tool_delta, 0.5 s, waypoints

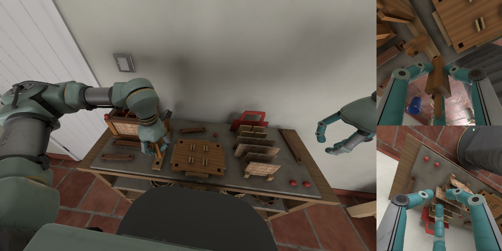R 418 302 216, 0 100 0, -99 0 13, 26, tips 0 -21 146, 18 10 146, -18 10 146. L -124 421 286, 0 100 0, 99 0 -12, 24, tips 0 19 146, 20 -10 146, -17 -9 146. Base. Camera 568, 0 72 70, 100 0 0

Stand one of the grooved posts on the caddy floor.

R499499501500500500501t500500500i500500500m500500500 L555623486503500500485t500492497i485506494m515505493
